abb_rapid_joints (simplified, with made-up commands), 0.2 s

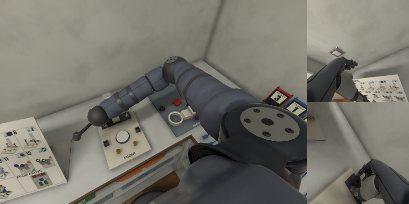R joints 73 28 -104 100 30 -74 79, 544 -93 47, 2 -21 -98, 99 12 0, 17, tips 17 25 124, 14 69 126, 7 45 70, -10 41 63, -22 40 56. L joints 103 47 -70 104 75 -96 54, 550 200 443, 0 0 -100, -100 0 0, 96, tips 15 12 123, 21 -106 124, 4 -106 125, -13 -107 122, -28 -104 102. Torso joints 738. Base. Head -40 50. Camera 109 -49 644, 49 -41 -77, -64 -76 0
T_ROB_R: MoveAbsJ [72.8,27.5,-104.0,100.0,30.0,-73.8,79.1], v10, fine, tool0;
T_ROB_R: g_MoveTo 16.5;
T_ROB_R: Set_thumb [16.9,25.5,124.0];
T_ROB_R: Set_index [14.5,69.5,125.7];
T_ROB_R: Set_middle [6.8,44.6,69.5];
T_ROB_R: Set_ring [-9.9,40.7,62.6];
T_ROB_R: Set_little [-22.0,40.3,56.3];
T_ROB_L: MoveAbsJ [103.2,46.8,-70.4,104.0,74.8,-95.5,53.7], v10, fine, tool0;
T_ROB_L: g_MoveTo 96.0;
T_ROB_L: Set_thumb [15.1,12.0,123.1];
T_ROB_L: Set_index [21.1,-105.7,124.2];
T_ROB_L: Set_middle [4.0,-106.2,125.3];
T_ROB_L: Set_ring [-12.5,-106.9,121.6];
T_ROB_L: Set_little [-28.1,-104.4,102.2];
Set_torso [737.9];
Set_base [0.0,0.0,0.0];
Set_head [-40.1,50.4];

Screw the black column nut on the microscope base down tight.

T_ROB_R: MoveAbsJ [72.8,27.5,-104.0,100.0,29.9,-73.9,79.2], v10, fine, tool0;
T_ROB_R: g_MoveTo 20.5;
T_ROB_R: Set_thumb [12.9,22.5,124.0];
T_ROB_R: Set_index [18.5,71.5,125.7];
T_ROB_R: Set_middle [6.7,44.6,69.6];
T_ROB_R: Set_ring [-9.9,40.8,62.7];
T_ROB_R: Set_little [-21.8,40.2,56.4];
Set_head [-40.1,50.2];
